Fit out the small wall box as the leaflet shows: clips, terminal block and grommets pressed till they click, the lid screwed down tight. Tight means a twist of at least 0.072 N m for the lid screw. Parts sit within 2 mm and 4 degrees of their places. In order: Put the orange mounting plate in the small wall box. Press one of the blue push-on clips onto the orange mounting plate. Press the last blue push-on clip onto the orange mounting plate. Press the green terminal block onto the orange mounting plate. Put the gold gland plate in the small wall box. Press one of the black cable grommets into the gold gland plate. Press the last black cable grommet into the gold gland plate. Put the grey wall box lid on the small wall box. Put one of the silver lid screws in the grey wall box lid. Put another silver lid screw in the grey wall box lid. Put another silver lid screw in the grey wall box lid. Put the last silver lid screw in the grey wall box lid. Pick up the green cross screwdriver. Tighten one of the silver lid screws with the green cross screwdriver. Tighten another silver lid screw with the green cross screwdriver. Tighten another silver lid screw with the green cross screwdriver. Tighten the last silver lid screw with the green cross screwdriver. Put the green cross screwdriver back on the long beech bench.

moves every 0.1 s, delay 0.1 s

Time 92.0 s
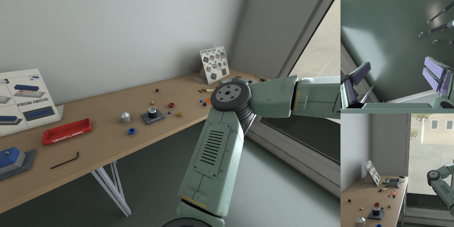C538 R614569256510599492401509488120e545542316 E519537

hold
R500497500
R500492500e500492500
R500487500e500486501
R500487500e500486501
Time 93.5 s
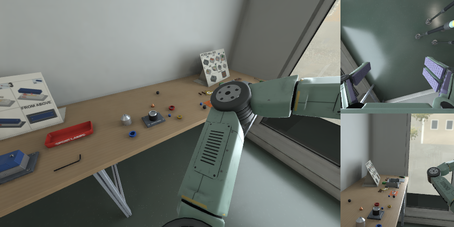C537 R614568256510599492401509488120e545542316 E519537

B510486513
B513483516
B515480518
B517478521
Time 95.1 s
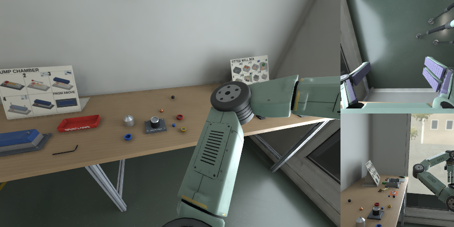C538 R614569256510599492401509488120e544542315 E519537

B534457542
B534457542
B535456543
B535456543
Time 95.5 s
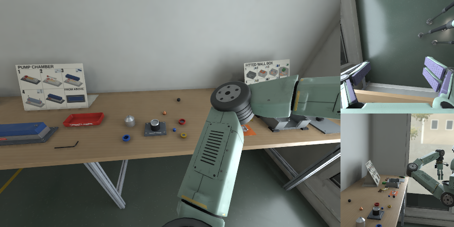C538 R614569256510599492401509488120e544542315 E519537

B535456543
B534457541
B532458540
B532459539
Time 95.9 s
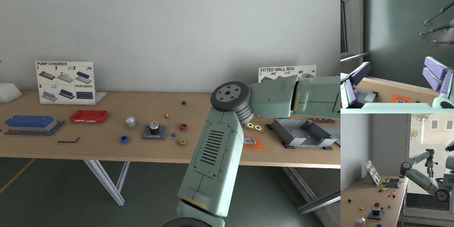C538 R614569256510599492401509488120e544542315 E519537

B531461538
B529463536
B528464535
B526466533
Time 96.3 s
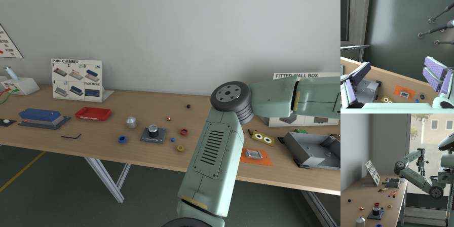C538 R614569256510599492401509488120e545542315 E519537

B524469530
B523471528
B521473526
B518476523
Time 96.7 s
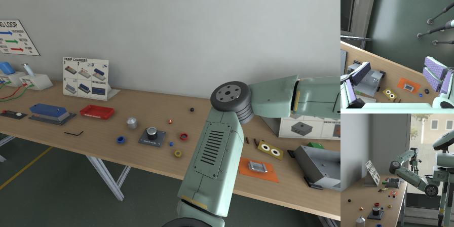C538 R614569256510599492401509488120e545542315 E519537

B516478520
B514481518
B512484515
B510487512
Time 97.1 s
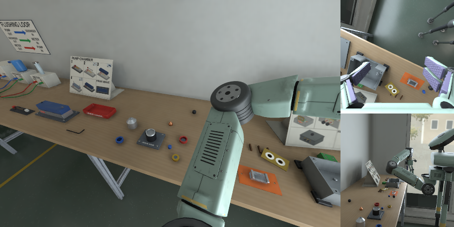C538 R614569256510599492401509488120e545542316 E519537

B507490509
B504494506
B502498503
hold
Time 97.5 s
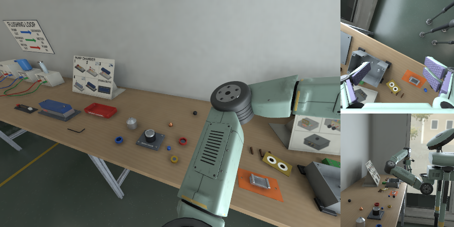C538 R614569256510599492401509488120e545542316 E519537

hold
hold
hold
E488500
E461500
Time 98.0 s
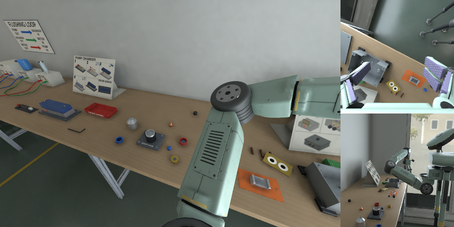C538 R614569256510599492401509488120e545542316 E519537

E428500
E401500
E392500
E402500
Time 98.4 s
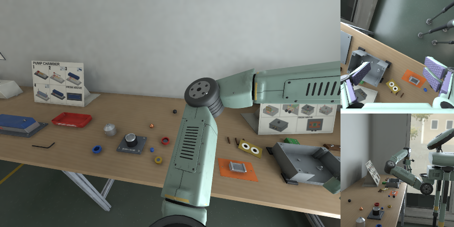C538 R604569282511599495407509464120e522542324 E505537

E432500
hold
hold
hold
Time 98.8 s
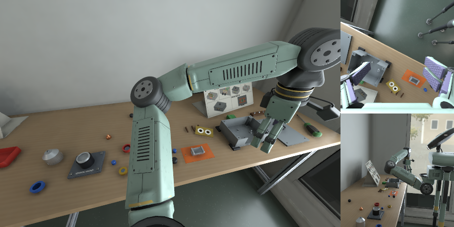C538 R579569313513599499424509435120e488542324 E485537

hold
hold
hold
R493504503502496499460
R486509506504491497460
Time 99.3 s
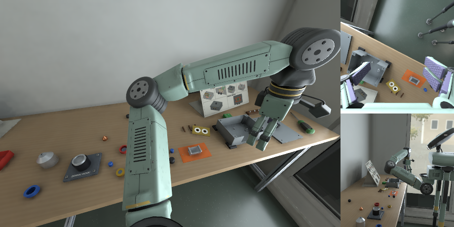C538 R577569314513599499426509434120e486542324 E484537

R481512508506487495460
R478513510507485495460
R475514510506484495460
R474515510504484494460
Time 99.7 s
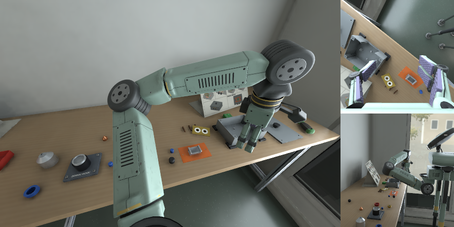C538 R569574318518598512441520422096e474543322 E484537

R474517511502483495466
R473517511501483496500
R472517511499483496500
R471517511498483497500
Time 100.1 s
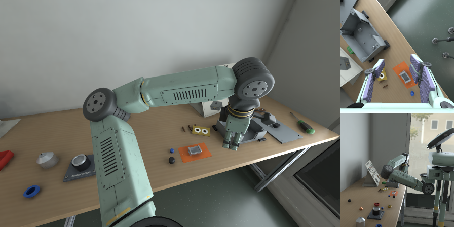C538 R557581322522596520464527410060e459547317 E484537

R471518511497483497500
R473517511496484496500
R473517510494484496500
R474516510493484495500
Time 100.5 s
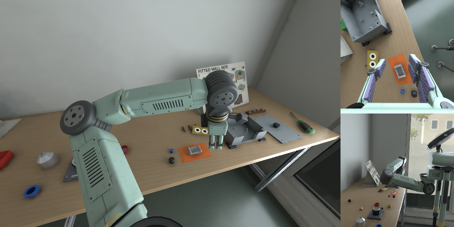C538 R545589327522595520490523403058e445553311 E484537

R475516510491485495500
R477515509491487495500
R479516507491487495500
R483517506491488496500e484522489
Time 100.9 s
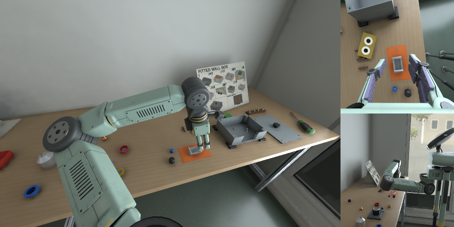C538 R534596331526596513513510401058e435562304 E484537

R491516503493491497500
R497515501495494498500
R500509500
hold
